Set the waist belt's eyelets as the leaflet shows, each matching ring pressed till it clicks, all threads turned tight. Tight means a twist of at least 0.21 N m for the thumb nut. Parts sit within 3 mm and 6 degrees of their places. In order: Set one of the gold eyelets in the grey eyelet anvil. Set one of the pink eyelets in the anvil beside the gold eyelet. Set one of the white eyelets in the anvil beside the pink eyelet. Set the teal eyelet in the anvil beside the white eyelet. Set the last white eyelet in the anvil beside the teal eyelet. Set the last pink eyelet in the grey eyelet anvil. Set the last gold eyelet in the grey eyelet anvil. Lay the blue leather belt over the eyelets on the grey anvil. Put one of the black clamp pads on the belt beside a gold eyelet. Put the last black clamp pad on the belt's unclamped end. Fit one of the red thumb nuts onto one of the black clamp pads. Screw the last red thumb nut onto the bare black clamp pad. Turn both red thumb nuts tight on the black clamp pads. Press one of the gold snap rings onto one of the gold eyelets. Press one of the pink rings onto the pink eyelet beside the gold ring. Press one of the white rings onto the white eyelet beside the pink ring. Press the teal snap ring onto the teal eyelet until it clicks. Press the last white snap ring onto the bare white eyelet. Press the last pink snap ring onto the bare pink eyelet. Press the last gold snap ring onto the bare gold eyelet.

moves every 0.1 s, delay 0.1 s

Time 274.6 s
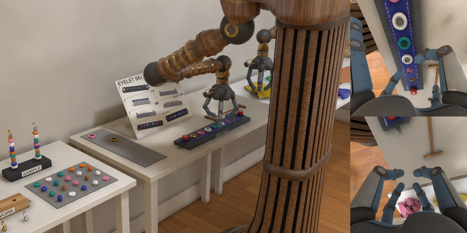C523 R617700851500600500525500597042t500469679i531501679m500531679r469500679e712587838 L556718788500600500401500513045t500533663i639500663m500468663r363500664e477643720

L459468491
L458470491
L458472491i501500499
L457473491r497500497
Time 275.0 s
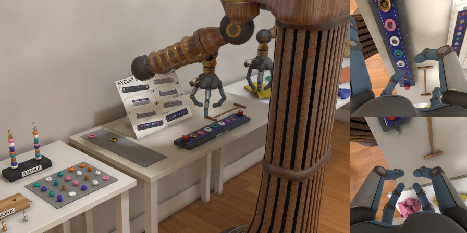C523 R617700851500600500525500597042t500469679i531501679m500531679r469500679e712587838 L538703784500600500401500513046t500533663i645500658m500468663r359500662e465633710

L457474490r497500498
L456474490
L456474490r495500496
L456474490r496500496
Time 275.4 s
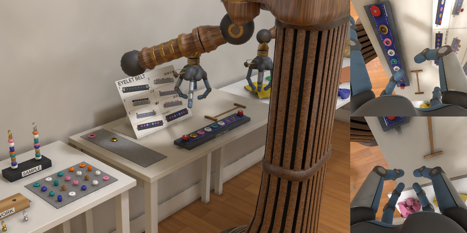C523 R617700851500600500525500597042t500469679i531501679m500531679r469500679e712587837 L521693781500600500401500513046t500533663i646500657m500468663r359500662e456625697

L456475490e486478475
L456475491r497500497e488478477
L456475491e489479476
L455475490
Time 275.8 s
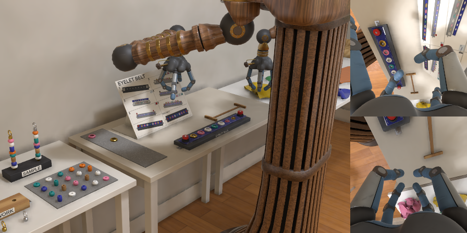C523 R617700851500600500525500597042t500469679i531501679m500531679r469500679e712587837 L499680777500600500401500513046t500533663i646500657m500468663r358500661e450615685

L455477489r495500496
L454479489
L453481490500501501500r498500498
L452485490
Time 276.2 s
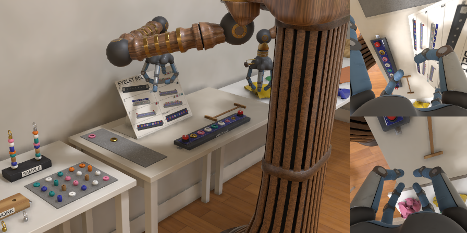C523 R617700851500600500525500597042t500469679i531501679m500531679r469500679e712587837 L481671774500600500401500513046t500533663i646500657m500468663r355500658e446608674

L451488489e497487482
L451491488500500500500e498489483
L450494488e499493486
L450500489501501501500e499494489
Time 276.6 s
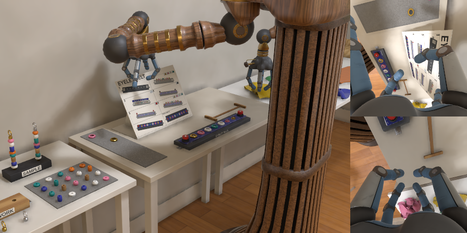C523 R617700851500600500525500597042t500469679i531501679m500531679r469500679e712587837 L456665769500600500401500514046t500533663i646500657m500468663r354500657e445602665

L450505489
L451510488
L452514488500500501500
L454519489
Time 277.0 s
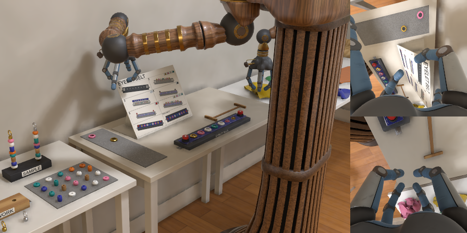C523 R617700851500600500525500597042t500469679i531501679m500531679r469500679e712587837 L433667764501600500401501515046t500533663i646500657m500468663r354500657e445601660

L456524490
L460529490500501501500e502509504
L463533491e502509507
L467537492e503513509
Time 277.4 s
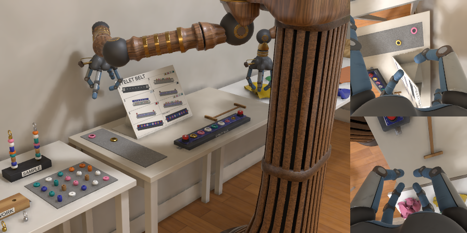C523 R617700851500600500525500597042t500469679i531501679m500531679r469500679e712587837 L414677760501600500401501516046t500533663i646500657m500468663r354500657e446605661

L472542493e504518511
L480547495e505521512
L486549497501501502500e506523512
L493551498e507524512
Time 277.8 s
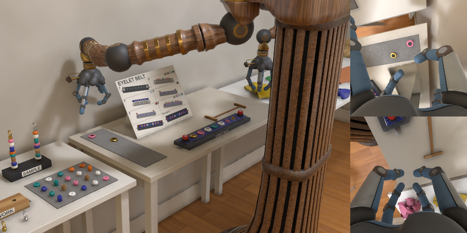C523 R617700851500600500525500597042t500469679i531501679m500531679r469500679e712587837 L400696758501600500401501516046t500533663i646500657m500468663r354500657e447612665

L499551498
L501547499
L502541500500500501500
L502530500
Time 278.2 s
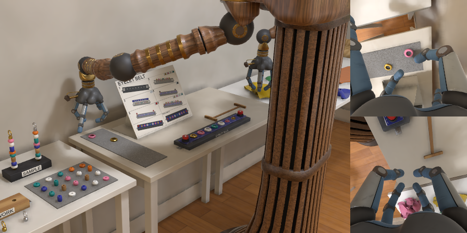C523 R617700851500600500525500597042t500469679i531501679m500531679r469500679e712587837 L398717757501600500402500517046t500533663i646500657m500468663r354500657e451622670

L502519500
L500509499
hold
hold
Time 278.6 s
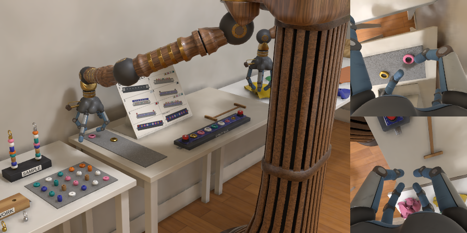C523 R617700851500600500525500597042t500469679i531501679m500531679r469500679e712587837 L398727757500600500402500517046t500533663i646500657m500468663r354500657e453627673

hold
hold
L501504499
L501509499
L501512499
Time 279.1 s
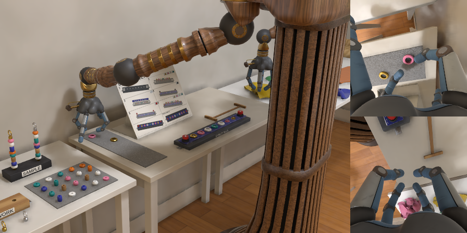C523 R617700851500600500525500597042t500469679i531501679m500531679r469500679e712587837 L398727757500600500402500517046t500533663i646500657m500468663r354500657e453628673

L501511499e502503508
L501510499e501502507
L500507499t500498500m500503500
L500505498t500496500m500505500
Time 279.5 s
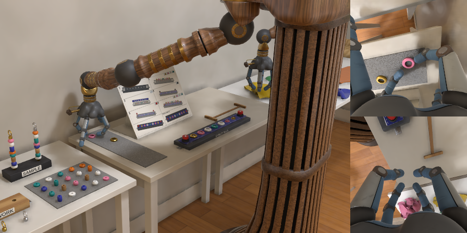C523 R617700851500600500525500597042t500469679i531501679m500531679r469500679e712587837 L398733758500600500402500517046t500533663i646500657m500468663r354500657e454629675

L500503498
Lt500497500m500505500
Lt500495500m500505500
Lt500495500m500505500
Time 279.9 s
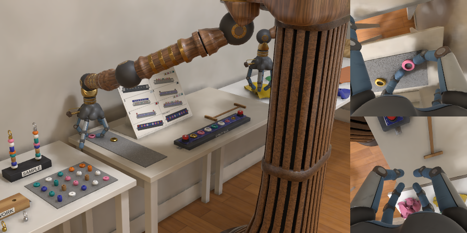C523 R617700851500600500525500597042t500469679i531501679m500531679r469500679e712587837 L398735757500600500402500517037t500529663i646500657m500472663r354500657e454630676

Lt500495500m500505500
Lt500500499m500502498
Lt500498498i496500504m500505496r504500504
L501499499i493500506r507500506
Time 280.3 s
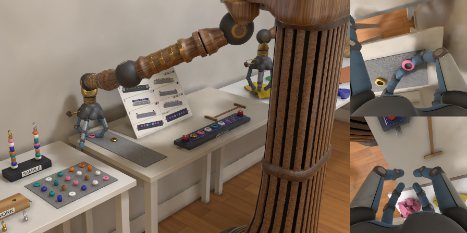C523 R617700851500600500525500597042t500469679i531501679m500531679r469500679e712587837 L398735757500600500402500517030t500525663i646500657m500475664r354500657e454630676

L501492499t500496498i492500506m500505498r507500506
L500484498i494500505r505500504
L500474498i492500506m500505498r506500505
L500467499t500496497i492500506m500507496r507500505
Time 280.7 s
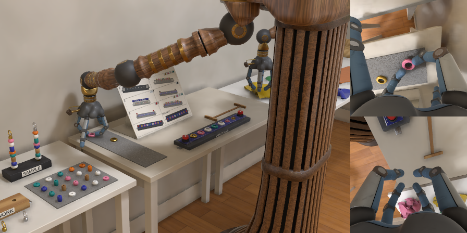C523 R617700851500600500525500597042t500469679i531501679m500531679r469500679e712587837 L398732757500600500401500517029t500525662i638500664m500476663r361500663e453629674

L500459499e492480493
L501454499t500495497i494500504m500509495r504500503e491477493
L501450499t500494497i494500504r507500504e491476493
L501448499e492476494
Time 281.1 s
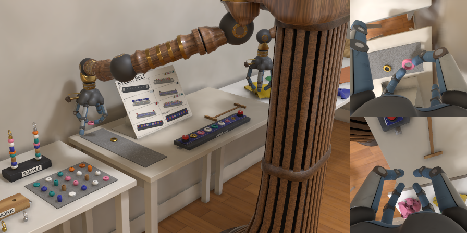C523 R617700851500600500525500597042t500469679i531501679m500531679r469500679e712587837 L398714757499600500402499517029t500525662i630500670m500476663r367500668e450621669

L504447500i495500503m499509494r505500503e493476495
L508447501t500494496r506500503e493476497
L513449502r506500503e494477497
L518451504e495478497
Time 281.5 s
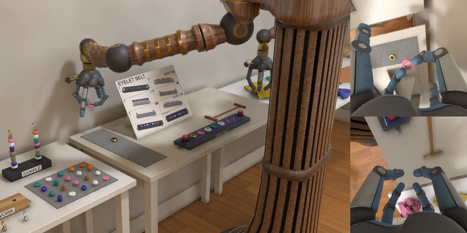C523 R617700851500600500525500597042t500469679i531501679m500531679r469500679e712587837 L400691758499600500402499517029t500525663i624500674m500476663r375500673e447610664

L524455506i498500501m500509494r505500502e496479498
L531459507r505500502
L537465509
L542473510
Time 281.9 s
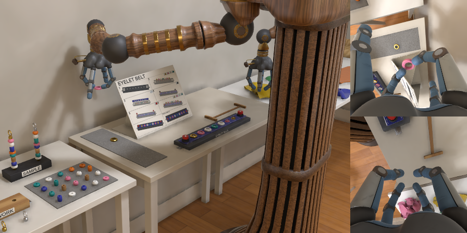C523 R617700851500600500525500597042t500469679i531501679m500531679r469500679e712587837 L409673760499600500402499517029t500525663i623500674m500476663r381500676e445601661

L546480512i498500501
L549486513e499496509
L551491513e499497512
L551496512e500502513
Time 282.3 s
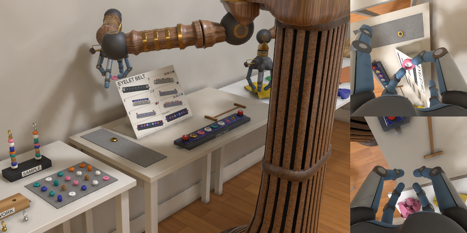C523 R617700851500600500525500597042t500469679i531501679m500531679r469500679e712587837 L428662765499600500402499517029t500525663i621500675m500476663r384500676e444598662

L551500512e501507517
L551503512e501508518
L551507512e501508519
L551509511e502509521
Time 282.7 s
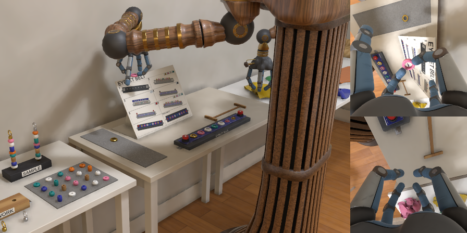C523 R617700851500600500525500597042t500469679i531501679m500531679r469500679e712587837 L453661772499600500401499517029t500525663i621500675m500476663r384500677e444599668

L550511511e503511522
L549514510e504512524
L548518510e505514525
L547520510
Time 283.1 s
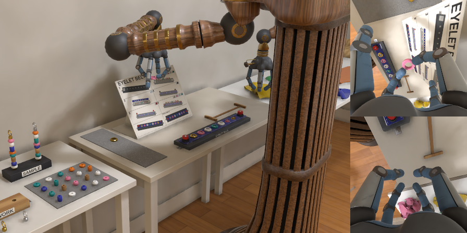C523 R617700851500600500525500597042t500469679i531501679m500531679r469500679e712587837 L476666777499600500401499517029t500525663i621500675m500476663r384500677e446603678

L546521509
L546523508
L544524508
L544526508
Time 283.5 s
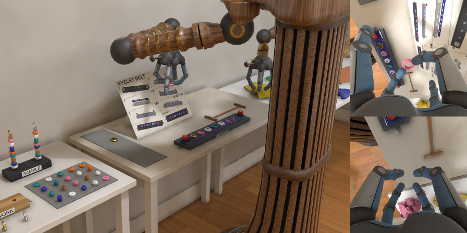C523 R617700851500600500525500597042t500469679i531501679m500531679r469500679e712587837 L496676782499600500401499517029t500525663i621500675m500476663r384500677e449611690

L544526508e513517528
L544526508
L544526508
L544527508
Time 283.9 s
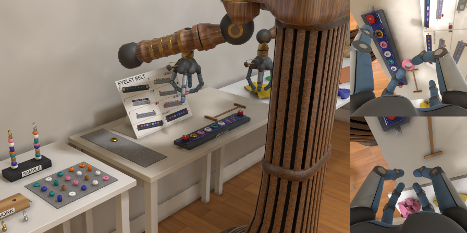C523 R617700851500600500525500597042t500469679i531501679m500531679r469500679e712587837 L516688786499600500402499517029t500525663i621500675m500476663r384500677e455619702

L543527508
L543526508
L543526508
L543527508e525517527
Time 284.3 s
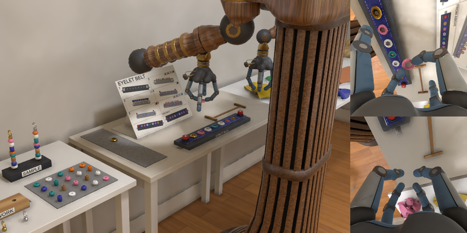C523 R617700851500600500525500597042t500469679i531501679m500531679r469500679e712587838 L536700791499600499401499517029t500525663i621500675m500476663r384500677e465628715

L543527508e526516526
L542526507e527517524
L538525506e526516520
L533522506
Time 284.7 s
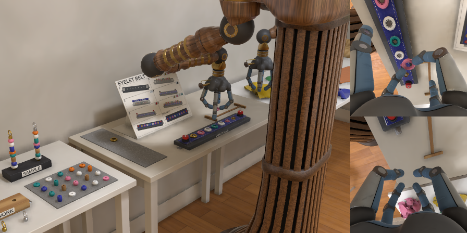C523 R617700851500600500525500597042t500469679i531501679m500531679r469500679e712587838 L555713795499600499402499517029t500525663i621500675m500476663r384500677e477636727

L527519504
L520516503
L512512501
L504509500
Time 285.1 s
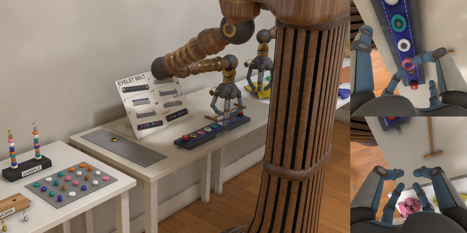C523 R617700851500600500525500597042t500469679i531501679m500531679r469500679e712587838 L567722797499600499402499517029t500525663i621500675m500476663r384500677e486642733

L501505499
hold
hold
hold
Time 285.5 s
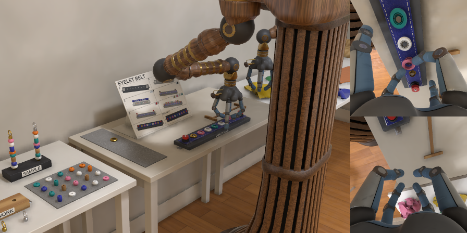C523 R617700851500600500525500597042t500469679i531501679m500531679r469500679e712587838 L568725798500600500402500517029t500525663i621500675m500476663r384500677e488643733

hold
L500502499
L499505500
L499505499
L500504499
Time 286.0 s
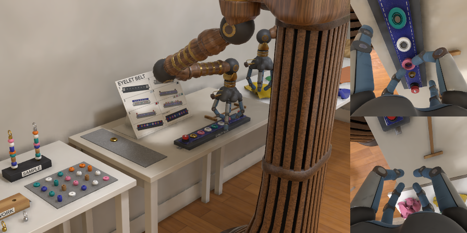C523 R617700851500600500525500597042t500469679i531501679m500531679r469500679e712587838 L568726798500600500402500517029t500525663i621500675m500476663r384500677e488643733

L501503499
L501503499
L500503499
L500502498
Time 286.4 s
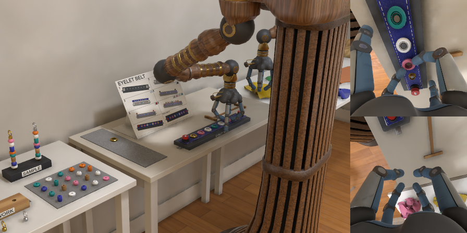C523 R617700851500600500525500597042t500469679i531501679m500531679r469500679e712587838 L568728798500600500402500517029t500525663i621500675m500476663r384500677e488644732

L500502498
L500502499
L500502499
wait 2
L500504499t500489492i501500499m500516490r497500499
L500505499t500483487i502500499m500525482r496500498
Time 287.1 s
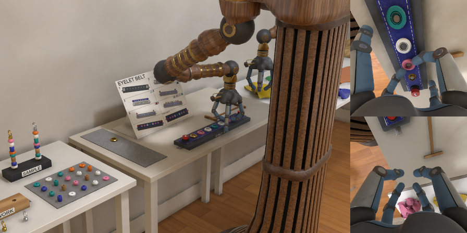C523 R617700851500600500525500597042t500469679i531501679m500531679r469500679e712587838 L568729798500600500402500517029t500525663i621500675m500476662r384500677e489645732

L500507498t500480485i500500499m500529478r498500499
L500508498i498500501r501500501
L500510498t500481486i497500501m499529477r503500501
L500511498i496500502r503500501
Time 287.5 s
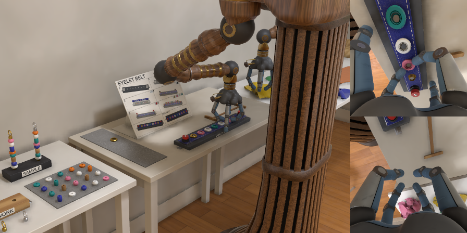C523 R617700851500600500525500597042t500469679i531501679m500531679r469500679e712587838 L568730798500600500402500517029t500525662i620500675m501476662r381500676e489645732

L500511498
L500511498
L500511498
L500510498500500499500
L500506498
L500502498
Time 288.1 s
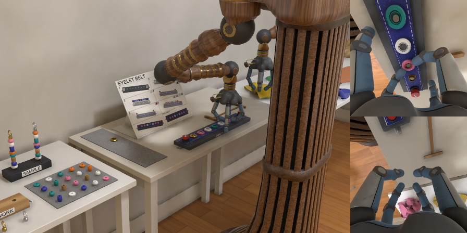C523 R617700851500600500525500597042t500469679i531501679m500531679r469500679e711587838 L568730798500600501402500517030t500525661i617500677m501476661r384500677e489645732

L500499498
L500497498
L501497498
hold
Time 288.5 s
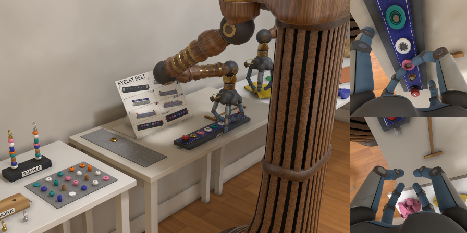C523 R617700851500600500525500597042t500469679i531501679m500531679r469500679e712587838 L568729798500600500402500517029t500525662i617500677m501476662r384500677e488645731

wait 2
L500497499t500489493m500516489
Lt500500499m500501500
Lt500501500m500499500
Lt500502500m500498500
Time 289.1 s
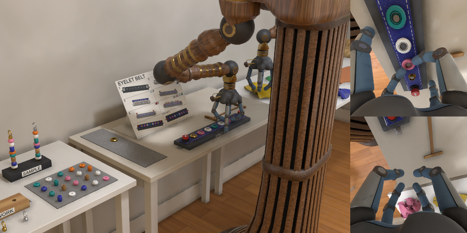C523 R617700851500600500525500597042t500469679i531501679m500531679r469500679e712587838 L568729798501600500402500517029t500525663i617500677m501477663r384500677e488645732

L500499498t500503500m500497500
L500497498t500507500i512500494m500493500r488500494
L498486497i517500490m500492500r483500491e496491505
L494474495i522500486r483500490
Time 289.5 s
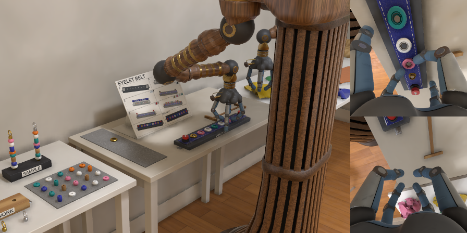C523 R617700851500600500525500597042t500469679i531501679m500531679r469500679e712587838 L568727798501600500402501517039t500530663i623500674m501472663r378500674e488645731

L482473486m499497500r484500489
L468479476500499500500i512500491r487500490
L461485470499497500500i507500494r490500492
L459489469499496500500
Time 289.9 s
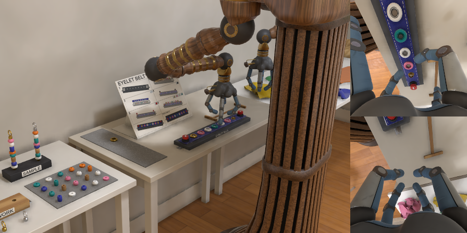C523 R617700851500600500525500597042t500469679i531501679m500531679r469500679e712587838 L558717791501600501401500516045t500532663i643500661m500468663r358500661e479640726

L459491469499496500500
L460493469499496501500i503500497e473489461
L459494469499496501500r499500499
L459494469499496500500
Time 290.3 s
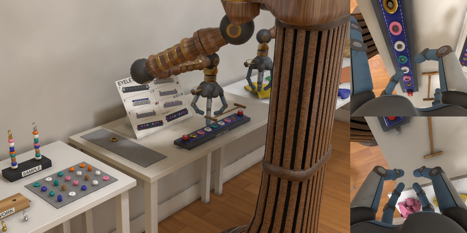C523 R617700851500600500525500597042t500469679i531501679m500531679r469500679e712587838 L540713777500600501401500510045t500533663i643500660m500468663r355500658e466637707

L459494469499496500500
L459494469499495500500
L459495469499495500500
L459496469500496501500
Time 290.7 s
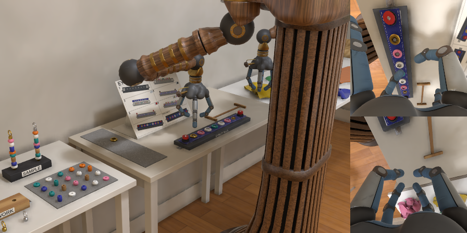C523 R617700851500600500525500597042t500469679i531501679m500531679r469500679e712587837 L521710764501600501400501503045t500533663i643500660m500468663r354500657e456632685

L459496469500496501500
L459495470499496500500
L459495470499496500500
L459496470499495500500
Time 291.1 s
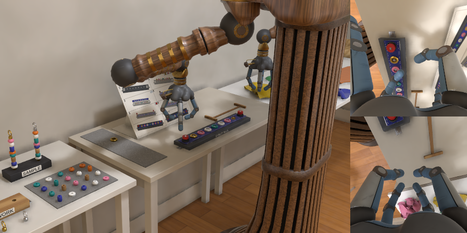C523 R617700851500600500525500597042t500469679i531501679m500531679r469500679e712587837 L502708751500600501400501497045t500533663i643500660m500468663r354500657e452625663

L459497470500495500500e499480458
L458497470500496501500e501480459
L458497470500496500500
L458497471500496500500
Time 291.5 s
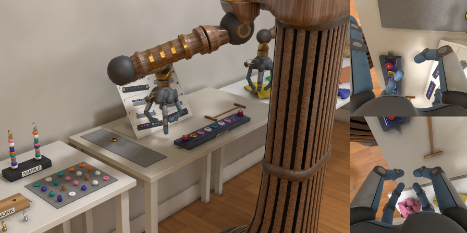C523 R617700851500600500525500597042t500469679i531501679m500531679r469500679e712587837 L484707738500600501400500490045t500533663i643500660m500468663r354500657e452617643

L457497472499495501500
L457498473499495501500
L456500474500496500500
L455501476500497500500
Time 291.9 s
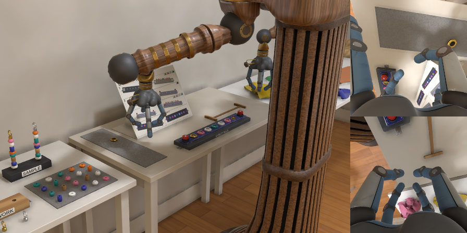C523 R617700851500600500525500597042t500469679i531501679m500531679r469500679e712587837 L464706726500600500401500483045t500533663i643500660m500468663r354500657e455611627

L454503480
L454506486
L458512504
L464517522e489508529
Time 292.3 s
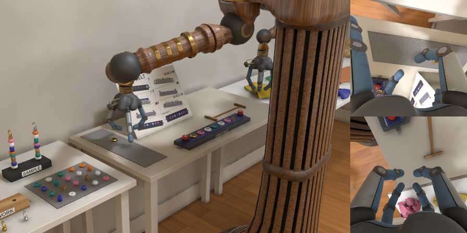C523 R617700850500600500525500597042t500469679i531501679m500531679r469500679e712587837 L443709719501600500402501481045t500533663i643500660m500468663r354500657e457607620

L470515534e486509541
L476511542e486508546
L481509546
L485509544
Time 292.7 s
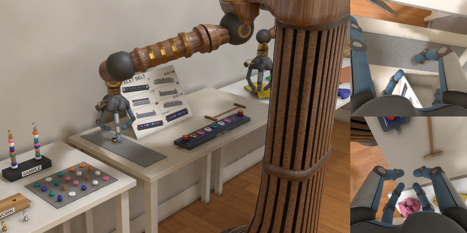C523 R617700851500600500525500597042t500469679i531501679m500531679r469500679e712587838 L430715735501600500402501481045t500533663i643500660m500468663r354500657e452611636

L490517533
L495526520
L499525508
L502519502
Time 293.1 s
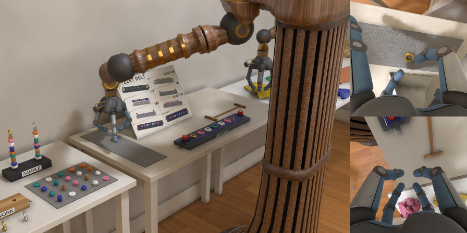C523 R617700851500600500525500597042t500469679i531501679m500531679r469500679e712587837 L426723747501600499402501481045t500533663i643500660m500468663r354500657e450617652

L502509500
hold
L501500499
hold
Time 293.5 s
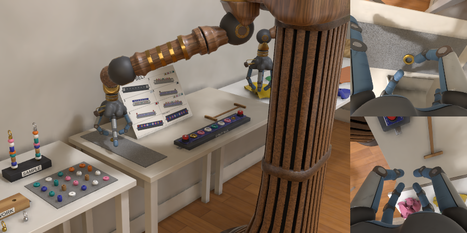C523 R617700851500600500525500597042t500469679i531501679m500531679r469500679e712587837 L426728748500600500402500481045t500533663i643500660m500468663r354500657e451620654

hold
L500499499
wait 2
L500504499e499499505
L500509499
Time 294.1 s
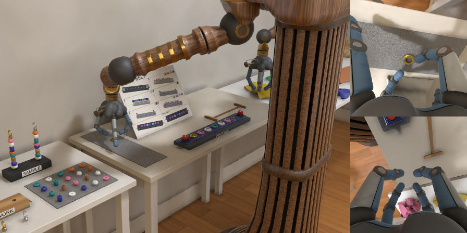C523 R617700851500600500525500597042t500469679i531501679m500531679r469500679e712587837 L426728748500600500402500481045t500533663i643500660m500468663r354500657e451620654

L500511500
L501511499
L500509498
L500508498t500499500i503500497m500503500
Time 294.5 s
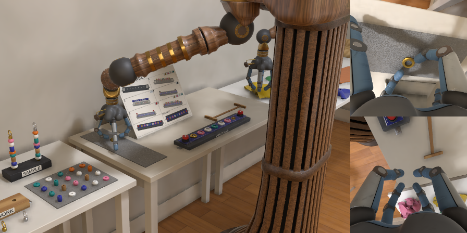C523 R617700851500600500525500597042t500469679i531501679m500531679r469500679e712587837 L426733748501600500402500481045t500533663i643500660m500468663r354500657e451622655

L501505499t500496500m500505500
L501503499m500505500
Li503500497m500505500
Lt500495500m500505500
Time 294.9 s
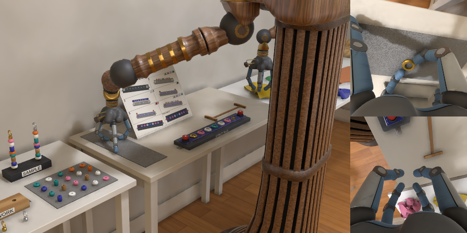C523 R617700851500600500525500597042t500469679i531501679m500531679r469500679e712587837 L426735748500600500402500481037t500529663i643500661m500472663r354500657e452624656

Lt500495500m500505500
Lt500495500m500505500
Lt500499499m500503498r500500501
Lt500498497i501500499m500506496r504500503
